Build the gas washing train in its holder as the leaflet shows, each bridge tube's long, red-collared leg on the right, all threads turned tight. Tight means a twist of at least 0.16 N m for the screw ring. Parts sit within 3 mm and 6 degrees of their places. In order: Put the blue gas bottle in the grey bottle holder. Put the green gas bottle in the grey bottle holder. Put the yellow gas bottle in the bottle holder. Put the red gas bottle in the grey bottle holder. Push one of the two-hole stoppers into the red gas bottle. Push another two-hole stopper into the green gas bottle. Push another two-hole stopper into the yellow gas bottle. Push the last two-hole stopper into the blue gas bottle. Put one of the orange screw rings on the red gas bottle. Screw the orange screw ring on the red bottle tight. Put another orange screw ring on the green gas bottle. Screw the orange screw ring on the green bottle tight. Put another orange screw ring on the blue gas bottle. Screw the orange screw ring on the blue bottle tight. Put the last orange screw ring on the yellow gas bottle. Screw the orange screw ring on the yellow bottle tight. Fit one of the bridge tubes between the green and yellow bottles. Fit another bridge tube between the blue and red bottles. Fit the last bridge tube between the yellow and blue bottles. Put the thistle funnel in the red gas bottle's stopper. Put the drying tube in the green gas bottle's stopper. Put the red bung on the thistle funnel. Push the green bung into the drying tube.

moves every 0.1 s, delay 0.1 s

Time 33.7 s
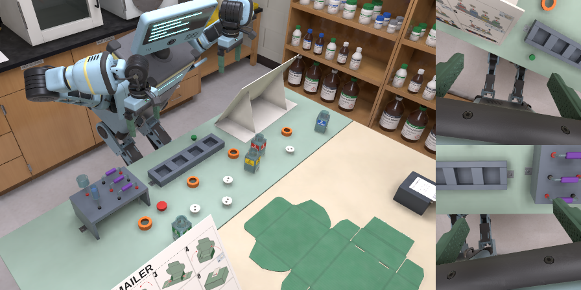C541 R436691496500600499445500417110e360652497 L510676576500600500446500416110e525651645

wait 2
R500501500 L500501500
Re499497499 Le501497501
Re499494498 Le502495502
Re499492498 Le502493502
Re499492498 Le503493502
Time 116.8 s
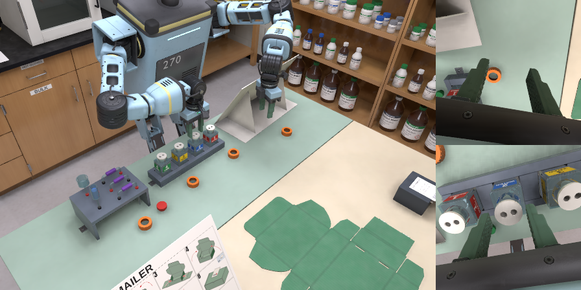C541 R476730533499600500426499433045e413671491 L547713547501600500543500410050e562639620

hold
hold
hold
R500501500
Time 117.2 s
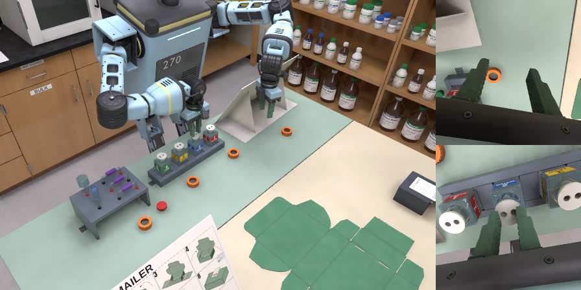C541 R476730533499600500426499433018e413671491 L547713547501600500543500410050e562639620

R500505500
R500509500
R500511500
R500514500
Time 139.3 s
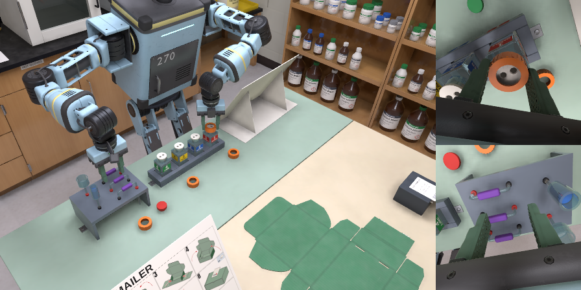C541 R412713457499600500426499433050e354660507 L493735550500600500600500510046e538652604

L500500500500534500500e500499500
L500501500499546500500
L500501500499552500500
L500501499500554500500
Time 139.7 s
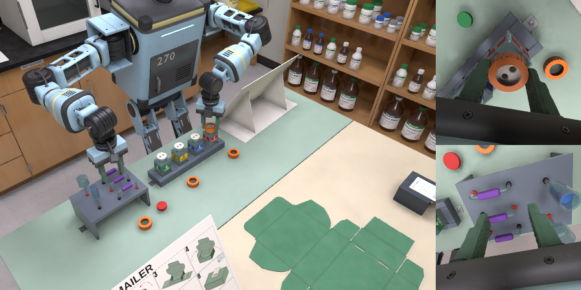C541 R412713457499600500426499433050e354660507 L493735550500600500594500466046e539652604

L500501499500556500500
L500501500499556500500
L501501500499555500500
L501501499499555500500e500500500
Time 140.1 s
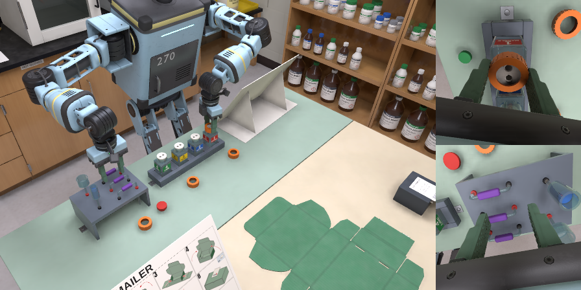C541 R412713457499600500426499433050e354660507 L492736550500600500540500408046e539654604

L501501499500555500500
L500501499500556500500
L500501500499556500500
L500501500499556500500
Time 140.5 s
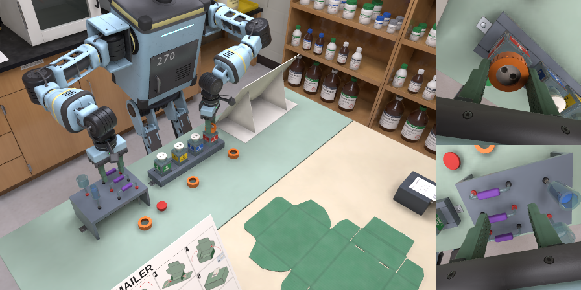C541 R411713457499600500426499433050e354660507 L492736550500600501460501408046e539655604

L500501500499556500500
L500501499500556500500
L500501499500556500500e500500500
L500501499499555500500
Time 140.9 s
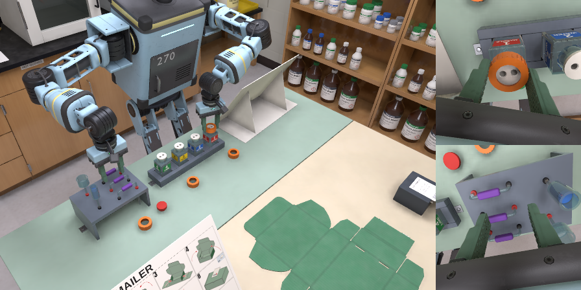C541 R412713457499600500426499433050e354660507 L493736550500600500405500468046e540656605

L500501500499554500500
L500501500499544500500
L500501499500532500500
L500501499500517500500
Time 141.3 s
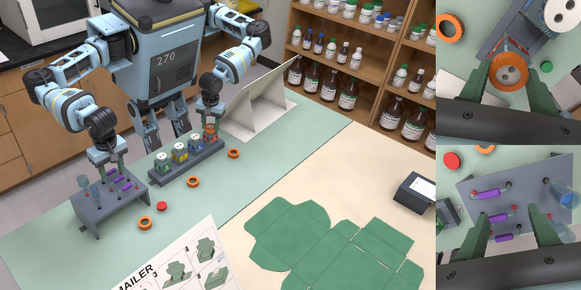C541 R412713457499600500426499433050e354660507 L493736550500600500409500541046e540657605

L500501500500506500500
hold
hold
L500501499500500500512
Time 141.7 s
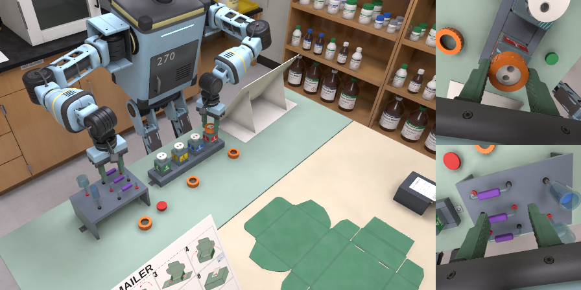C541 R412713457499600500426499433050e354660507 L493736550501600500416500555046e540657605

hold
hold
hold
L500500500500490500500
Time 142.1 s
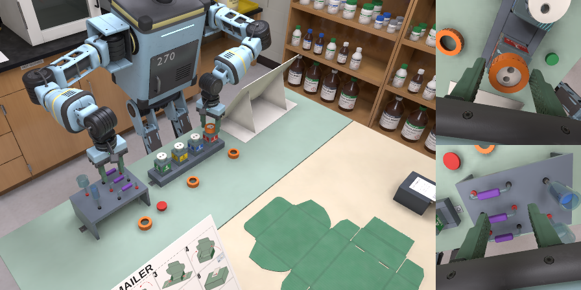C541 R412713457499600500426499433050e354660507 L493736550501600500416500555058e540657605

L500500501500474500500
L500500500500460500500e500496500
L500500500500451500500
L500499500500447500500
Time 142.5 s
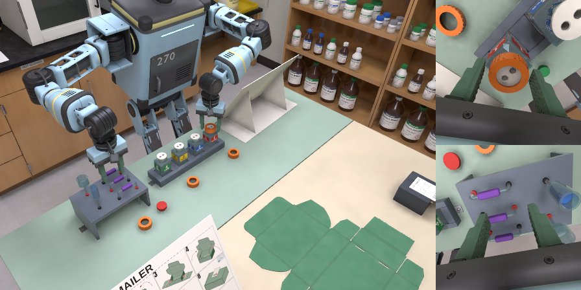C541 R412713457499600500426499433050e354660507 L493736550501600500401501515058e540657604

L500500500500445501500
L500500500500445501500
L500500500500445500500e499497499
L500500500501445500500
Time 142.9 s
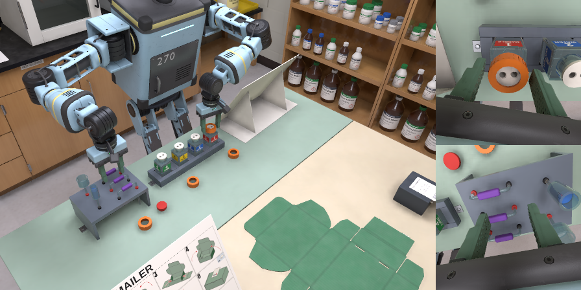C541 R412713457499600500426499433050e354660507 L493736550500600500421500438058e540656605

L500500500501445500500
L500500500500445500500
L500500500500445500500e499495500
L500500501500445500500
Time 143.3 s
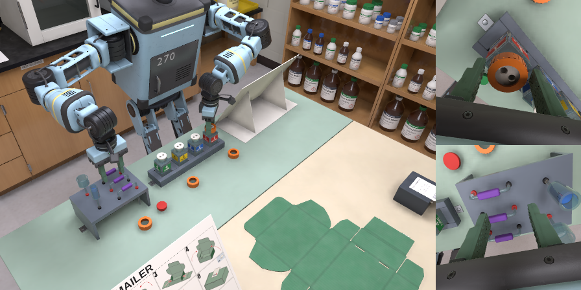C541 R412713457499600500426499433050e354660507 L493736550500600500491500400058e539656604

L500499500500445500500
L500500500500445501500
L500500500500445500500
L500500500500445500500
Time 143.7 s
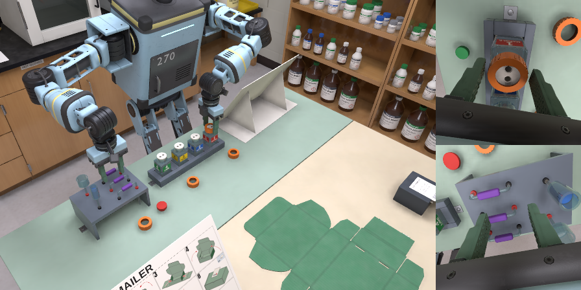C541 R412713457499600500426499433050e354660507 L493736550500600500566500425058e539654604

L500500500500444500500e498495499
L500500500500445500500
L500500500501445500500
L500500500501445501500
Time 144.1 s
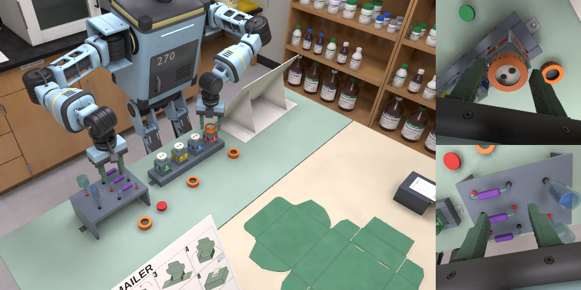C541 R412713457499600500426499433050e354660507 L493736550501600500600499497058e538653604

L500500500500445500500e499495499
L500500500500451500500
L499500500500462500500
L500500500500476500460
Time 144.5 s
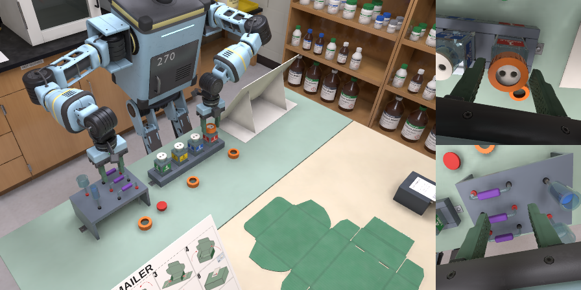C541 R412713457499600500426499433050e354660507 L493736550500600500575500566058e538651604

L500500500500489500460
L500500500500497500460
L500500500500500500490
L500500500500510500490
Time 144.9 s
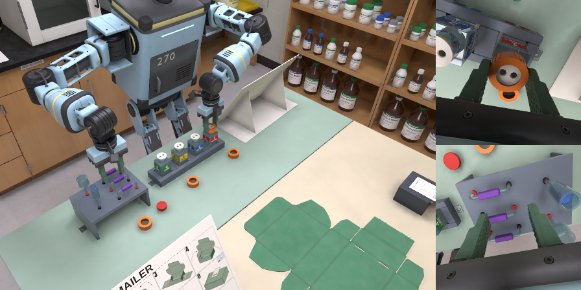C541 R412713457499600500426499433050e354660507 L493736550500600500563500577046e538651604

L500500500500526500490
L500501500500541500500
L500501500500550500500
L500501500500554500500e500501500
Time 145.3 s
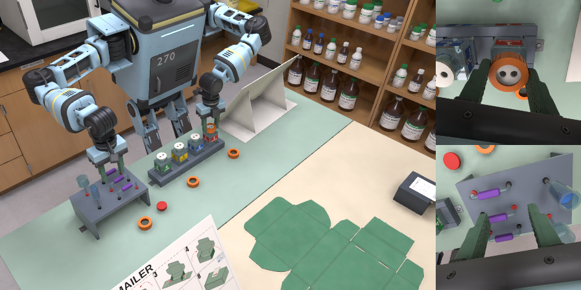C541 R412713457499600500426499433050e354660507 L493736550500600500591500542046e538652604

L500501500499555500500
L500501500499555500500
L501501500499556500500
L501501499500555500500
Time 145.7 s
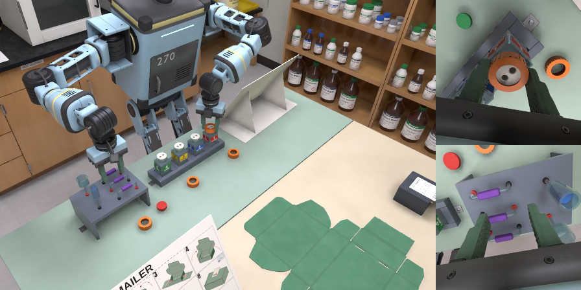C541 R412713457499600500426499433050e354660507 L492736550500600500593500464046e539653604

L501501499500556499500
L500501500499556499500
L501501500499556500500e500500501
L501501499499555500500
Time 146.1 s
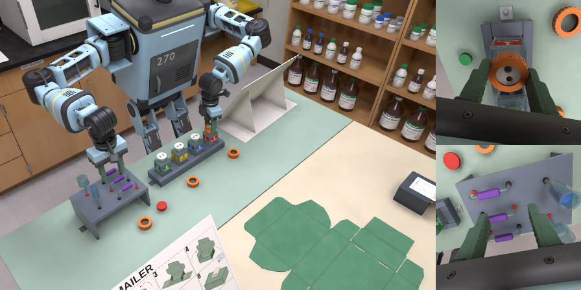C541 R412713457499600500426499433050e354660507 L492736550500600500536500407046e539655604

L501501499499555500500
L501501499499556500500
L500501499499556500500
L500501499499556500500
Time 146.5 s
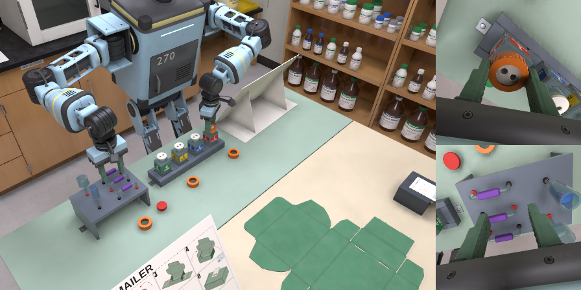C541 R412713458499600500426499433050e354659507 L493736550500600501456501410046e539656605

L500501499499556500500
L500501499499551500500e500499499
L500501500499541500500
L500500501500526500500
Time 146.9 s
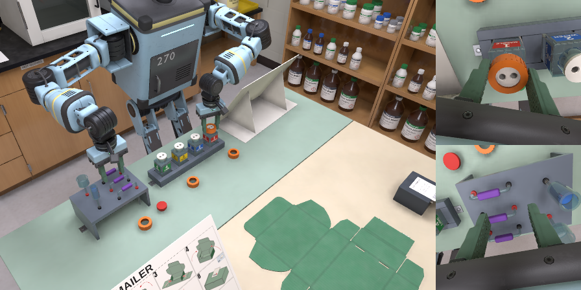C541 R412713457499600500426499433050e354660507 L493737549500600500407500464047e539656604

L500500501
L500500500500504500500
hold
hold
L500500500500502500516
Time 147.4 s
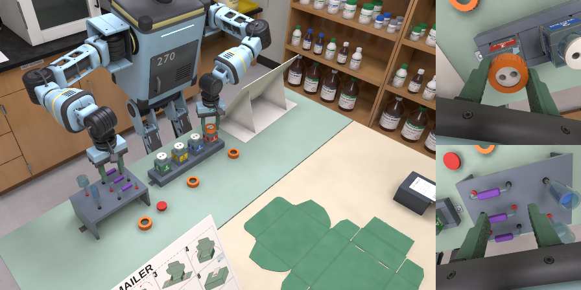C541 R412713457499600500426499433050e354660507 L493737550500600500402501478046e539656604

hold
hold
hold
hold
hold
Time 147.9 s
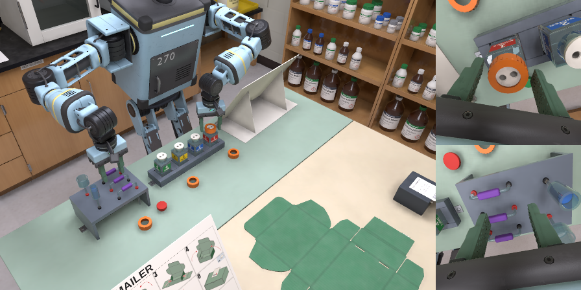C541 R412713457499600500426499433050e354660507 L493737550500600500402501480062e539656604

R501497499500496500518 L500493500
R503494498500491500500 L501483500
R506490496500482500500 L506467501500499500500
R509490495500474500500 L513455501500498500500
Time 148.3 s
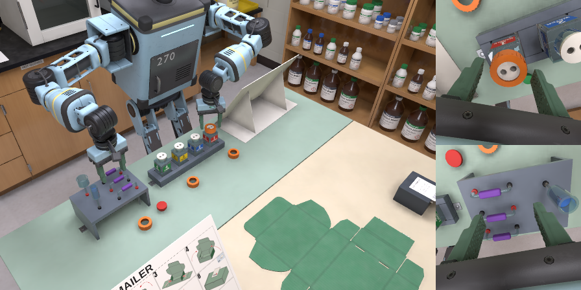C541 R412711457499600500433499426068e355660507 L493732550500600500402500480062e540654605

R512494494500466500500 L523447502500497500500
R513501493500461500500 L531444502500496500500
R514508492500458501500 L535442503500496500500e514468523
R514513492500457501500 L534445503500496500500
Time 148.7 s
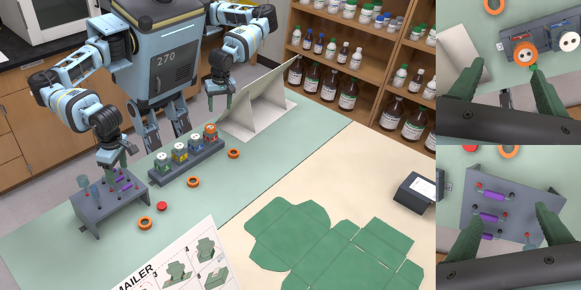C541 R417710454500600500478500402068e359660505 L503708551500600500403500475062e545643612

R514515492500457500500 L532455502500496500500
R514515491500458500500e514502495 L532468502501496500500
R514515492500458500500e515501494 L536489502501496500500
R514514492500457500500 L542506503500495500500
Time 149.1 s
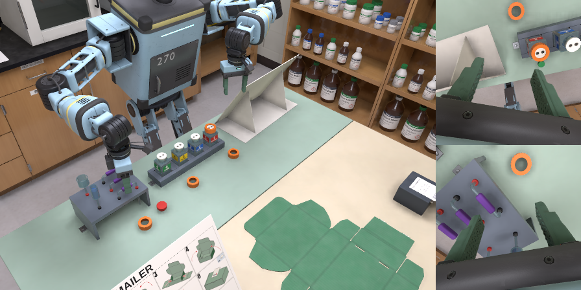C541 R424716451499600500541500409068e366662502 L517691552500600500405500469062e550634621

R514514492500457500500 L546518504500494499500
R514513491500458500500 L546517503500494499500
R514515492500458500500 L535514503500496500500
R514519492500458500500 L522509502500498500500
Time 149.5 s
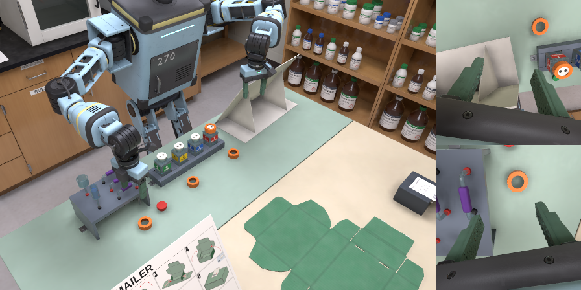C541 R430722447499600500587501450068e373664500 L536697554500600500408500461062e556638627

R512528493500461499500 L510504501
R510539494500467500500e517512498
R507545496500477500500e516514499 L500501499
R505543498500486499500e513515501
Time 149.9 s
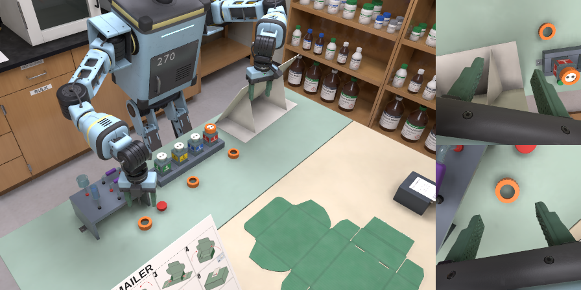C541 R435736444499600500600501501068e381668498 L540699555500600500408500461062e557640629

R502533499500493499500 L500500500500499500500
R501520499499497500500
R500509500
hold
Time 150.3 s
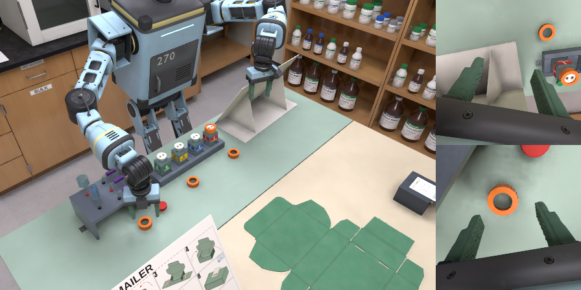C541 R435748444499600500599501511068e386674499 L540699555500600500408500460062e557639629

R500500500
R500500500
R500501500
R499505501
R497511502
R495519502
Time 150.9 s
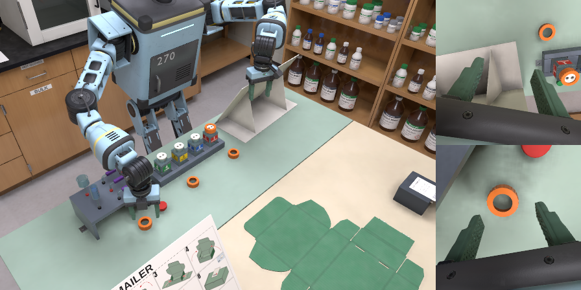C541 R435749444499600500599501511068e386674499 L540699555500600500408500460062e557640629

R494524502
R497522502
R499515501
R500508500
